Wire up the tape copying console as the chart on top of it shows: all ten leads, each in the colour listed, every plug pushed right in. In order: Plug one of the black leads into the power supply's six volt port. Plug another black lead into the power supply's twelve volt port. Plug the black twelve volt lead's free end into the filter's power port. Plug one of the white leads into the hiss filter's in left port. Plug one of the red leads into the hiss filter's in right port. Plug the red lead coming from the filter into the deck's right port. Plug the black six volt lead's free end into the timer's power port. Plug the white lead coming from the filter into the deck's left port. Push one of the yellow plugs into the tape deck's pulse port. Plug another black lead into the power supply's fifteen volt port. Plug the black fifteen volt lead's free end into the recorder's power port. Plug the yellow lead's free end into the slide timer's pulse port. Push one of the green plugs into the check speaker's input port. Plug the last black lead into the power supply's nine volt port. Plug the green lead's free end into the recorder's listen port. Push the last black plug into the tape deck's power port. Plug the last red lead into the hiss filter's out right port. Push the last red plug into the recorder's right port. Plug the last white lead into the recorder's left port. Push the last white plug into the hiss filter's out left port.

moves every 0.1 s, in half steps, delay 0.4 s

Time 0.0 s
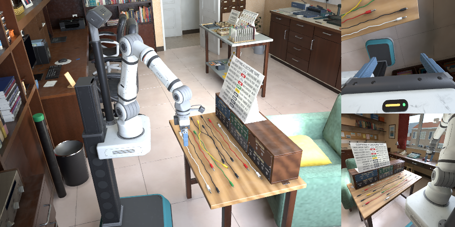C528 R503701562499600500508500400110e445596618

hold
R508496504499504498500
R522488508496512495500
R539480512494520489500
R551474518491528486500
R558468520490532485500
R563466520489534483500
R563466520489534483500
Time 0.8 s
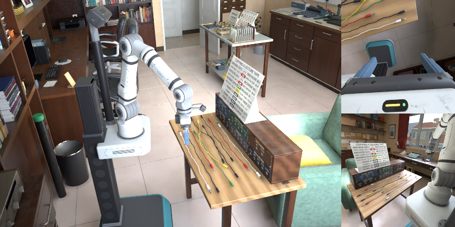C528 R506700563502600498502498400110e445596619

R562466519489534483500
R561466520489534483500
R562466519489534483500
R561466520489534483500
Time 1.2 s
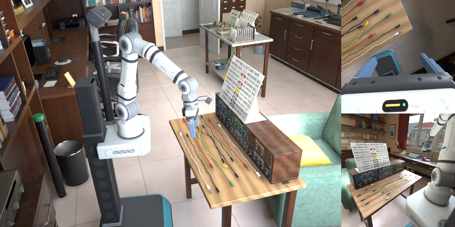C528 R518693567511599489479492403110e444595623

R561468520489534483500
R561466520489534483500
R561466520489534483500
R562466519489534483500
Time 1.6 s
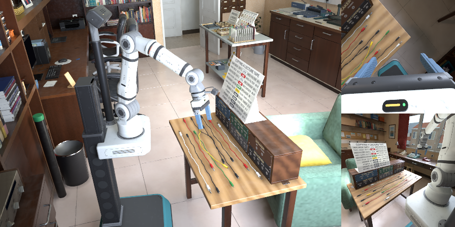C528 R531686571518596478455488412110e444595626

R559466518489534483500
R559466518489534483500
R558466520489534483500
R558466520489534483500
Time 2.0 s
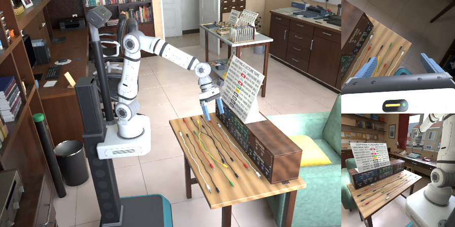C528 R543679575522591465433488427110e448595628

R559464518489534483460
R558466520489534483460
R555468519490532485460
R544474516490528488460
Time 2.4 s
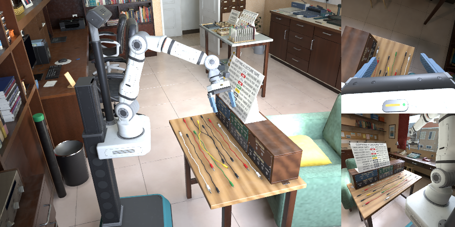C528 R556672579522585452416491446110e455597629

R532480510492520491460
R519488508495512494460
R507494502497504497460
R500498500500500500460
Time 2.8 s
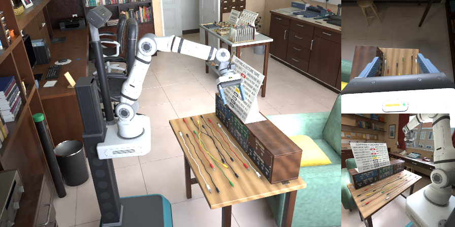C528 R567665583518579441405498468090e465601631

R499500498502500499467
R500500500
R500500500500500500500
hold
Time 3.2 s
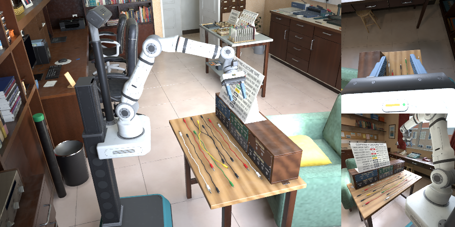C528 R571663584516576437403500475054e470603632

hold
hold
R500504500
R500510500e500510500
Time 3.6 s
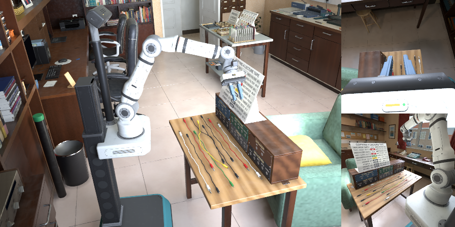C528 R571663584516577438403500475026e470603632

R500516500e500518500
R500522500e498526501
R500528500e500532500
R500538500e500538500
R500544500e500542500
R498548501e500544500
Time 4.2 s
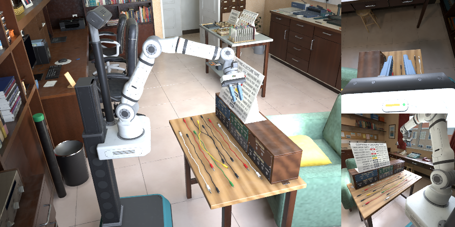C528 R571665584516577438403500475026e470605632

R498554501e500546500
R500550500e500546500
R500546500e500544500
R500542500e500542500
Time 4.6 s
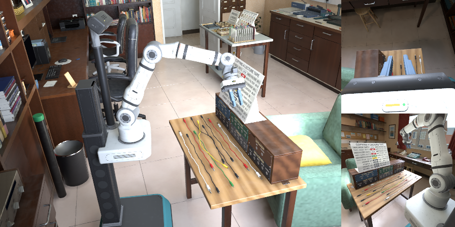C528 R571673584516577438403500475026e470612632

R500542500e500542500
R500542500e500542500
R499540498e500542500
R499542498e500542500
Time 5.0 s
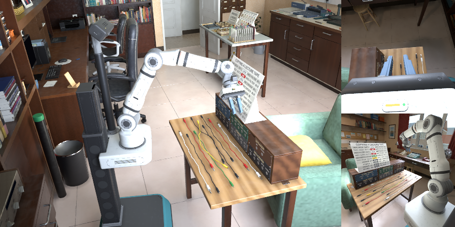C528 R571683584516577438403500475026e470622632

R500540500e500542500
R500540500e500542500
R500542500e500542500
R500544500e500542500
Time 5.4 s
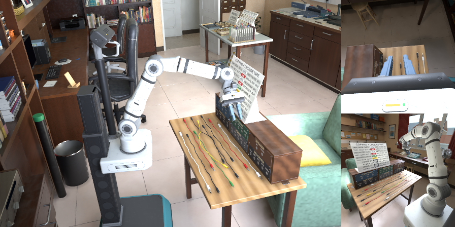C528 R571692584516577438403500475026e470630632

R500542500e500542500
R500540500e500542500
R500540500e500542500
R500542500e500542500
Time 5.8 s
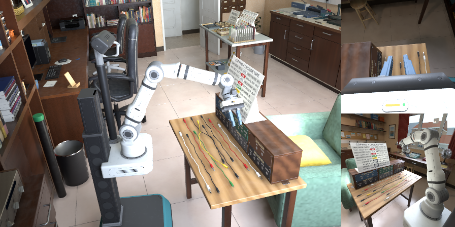C528 R571701584516577438403500475026e470639632

R500542500e500542500
R498540501e498542501
R498540501e498542501
R500540500e500542500
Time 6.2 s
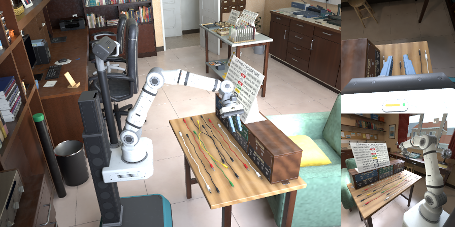C528 R571710584516577438403500475026e470648632

R500540500e500542500
R500544500e500542500
R500544500e500542500
R500542500e500542500
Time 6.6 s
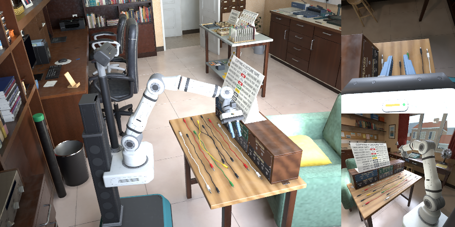C528 R571718584516576438403500475026e470657632

R500538500e500542500
R500540500e500542500
R500540500e500542500
R499542498e500542500
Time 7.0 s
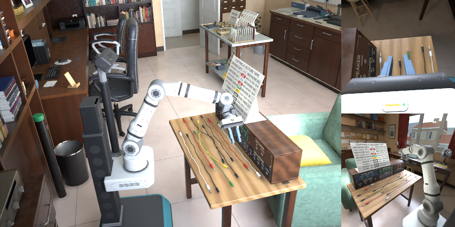C528 R571727584516577438403500475026e470665632

R499542498e500542500
R500542500e500542500
R500540500e500542500
R500542500e500542500
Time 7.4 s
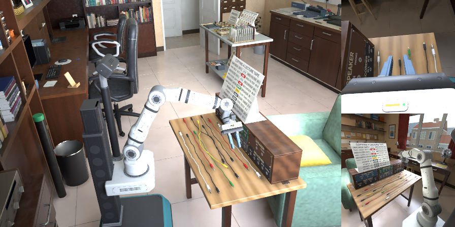C528 R571736584516577438403500475026e470674632

R500542500e500542500
R500544500e500542500
R498542501e500542500
R498540501e498542501
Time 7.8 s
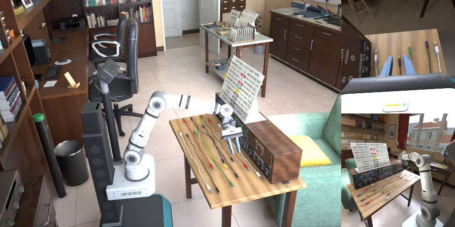C528 R571744584516577438403500475026e470683632

R500540500e500542500
R500536500e500542500
R500532500e497542500
R500524500e497536500
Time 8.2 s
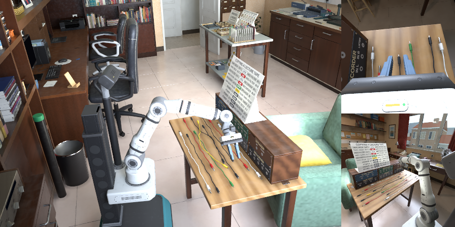C528 R571753584516577438403500475026e470691632

R500518500e500522500
R500510500e500510500
hold
hold
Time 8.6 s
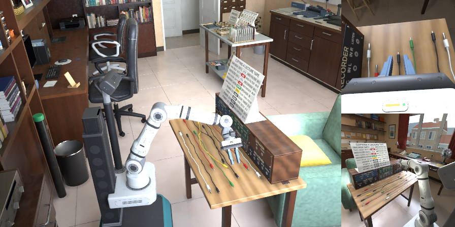C528 R571761584516577438403500475026e470700632

hold
R502520490500500500496
R504540483
R505556481
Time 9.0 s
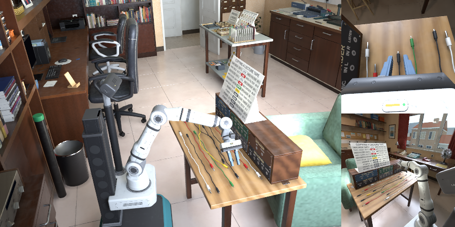C528 R571763584516577438403500475026e470703632

R506556485
R504548492
R500536497
R500520500
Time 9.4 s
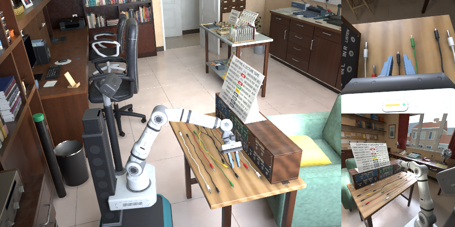C528 R571767583516577438403500475022e471704631

R500508500
hold
R500498500500500500478
hold
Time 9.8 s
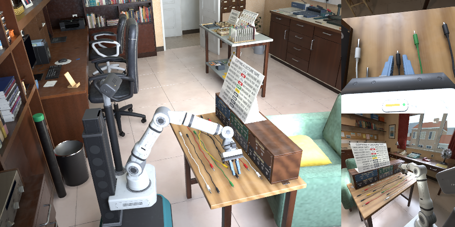C528 R572777581516577438403500475022e474705630

R500500500
hold
hold
hold
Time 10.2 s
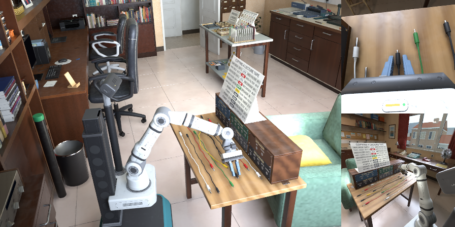C528 R572778581516577438403500475018e474706630

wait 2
R500476503
R499450508501496502500
R499428527500486500500
R500428550500474500500
R501438567500464500500
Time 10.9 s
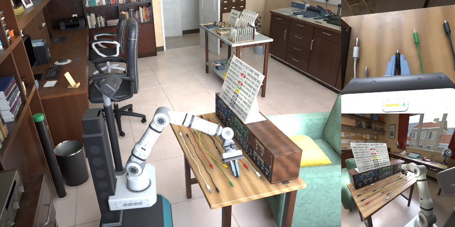C528 R572778581516576438403500475010e474706630

R501458574500460500500
R501478577500460500500
R500490578500460500500
R501498577501460502500
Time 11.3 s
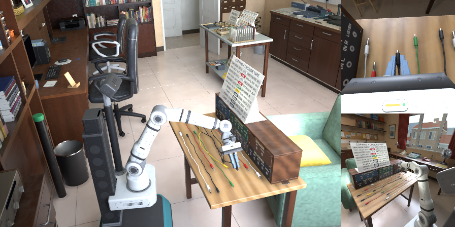C528 R572766586522577439406500466010e468702632

R500500578503460500500
R500500578502460499500
R498498579500460500500
R500500578500460500500
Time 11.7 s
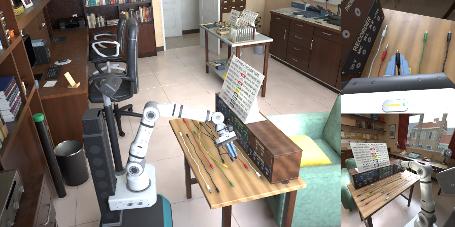C528 R572760602538576448419500441010e458698636

R500500578500460500500
R498500579502460499500
R497500581501460502500
R497500581501460502500
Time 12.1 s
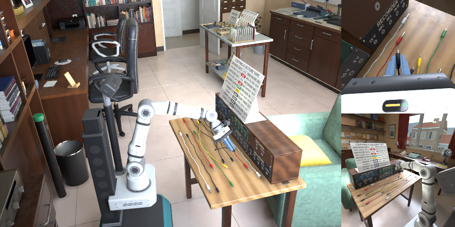C528 R572759618551577461439500421010e450696638

R498500579500460500500
R497502581502458499500
R497504581502458499500
R495512579500460500500
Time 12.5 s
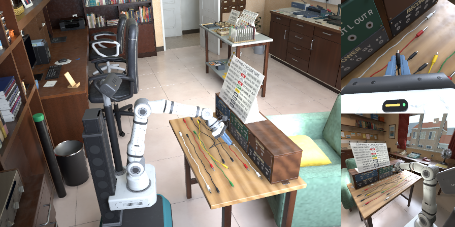C528 R572760634560577477464500407010e445694640

R495522579500460500500
R500532578500462500500
R506536573502464499500
R519532552501476502500
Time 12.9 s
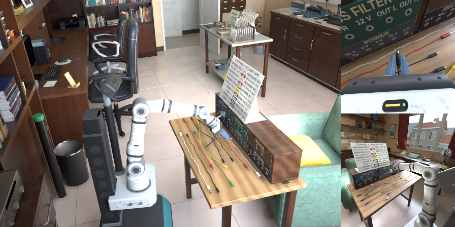C528 R571760651564577495493500400010e443694641

R529522528
R523512512500498500500
hold
hold
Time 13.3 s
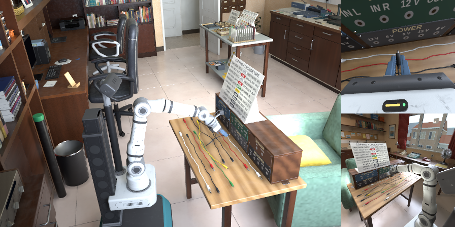C528 R571766667563576512519500402010e446694642

hold
hold
hold
hold
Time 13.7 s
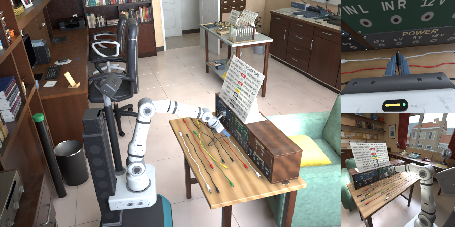C528 R575769671562577515524500403010e451696643

R502500499
R510500500500498500500
R520502499
R524502501500498500500
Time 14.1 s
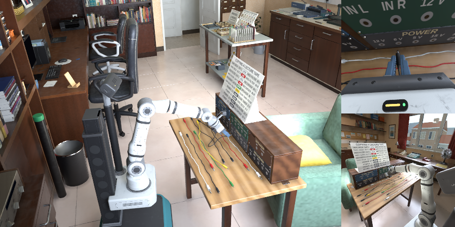C528 R575769671562577515524500403010e451696643

R520500502
R514498504
R511498504
R514500504
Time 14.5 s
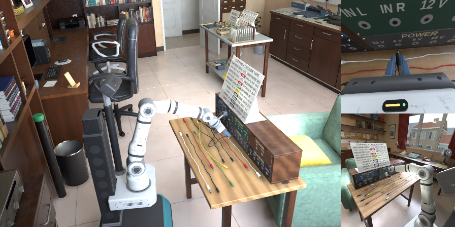C528 R577769670562577516525500403010e453696644

R517500504
R521500506
R524500506
R522500505502500496500
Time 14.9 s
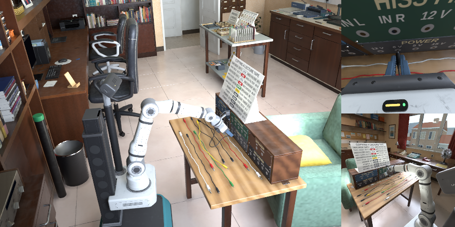C528 R580769671562577516525500403010e456697644

hold
hold
R510500502
R504500502502500496514
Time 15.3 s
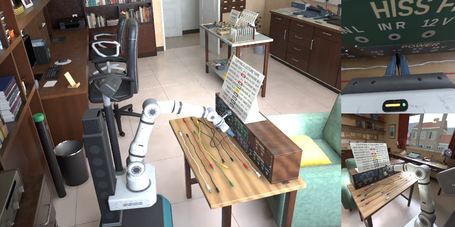C528 R582769671561578516525500403010e458698645

hold
hold
R500500500
R496496498
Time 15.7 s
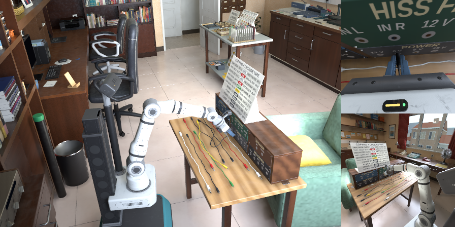C528 R582769671561577516525500403010e458698645

R481484495
R463470497500498500500
R444458510500488500500
R437458531500478500500
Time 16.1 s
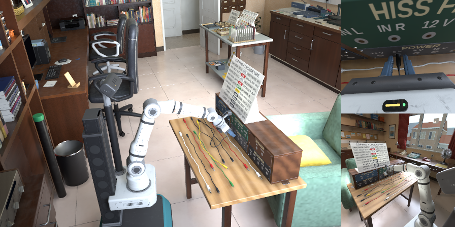C528 R583769672562577517525501403024e458698644

R441468551500468500500
R453482565498464501500
R465494573498460501500
R470496577500460500500
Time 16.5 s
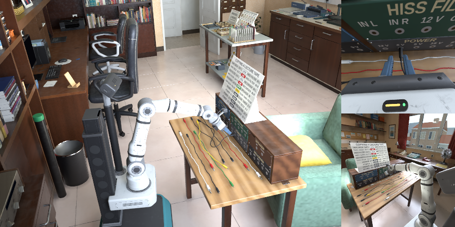C528 R574763673561576520530501405024e451696643

R472500575500460500500
R473500577500460500500
R474498576500460500500
R473498574501460502500
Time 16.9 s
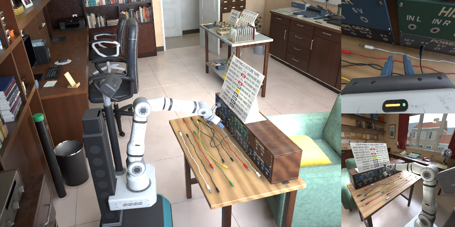C528 R565759686554577534554500416024e445694643

R470500574501460502500
R472500575502460499500
R472500575502460499500
R472500573501460502500
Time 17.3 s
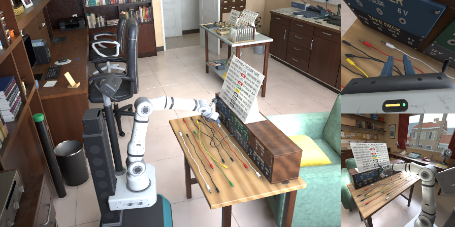C528 R559759702543577548575500434024e447695645

R471500571501462502500
R471500571500462500500
R472498573500460500500
R472498573500460500500
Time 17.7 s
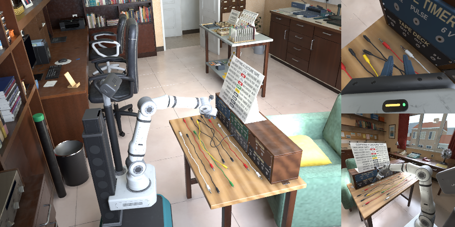C528 R553759717527577558591500458024e451696648

R471500571500460500500
R469502570502462499500
R471508568503462500500
R473514561501466502500
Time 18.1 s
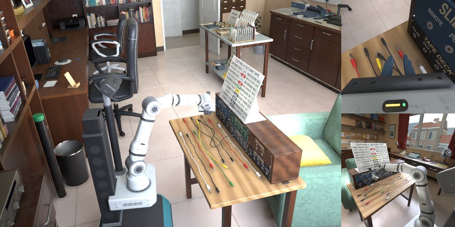C528 R547759732510577563599500485024e457699654

R480520548500472500500
R486520533500480500500
R491514518
hold
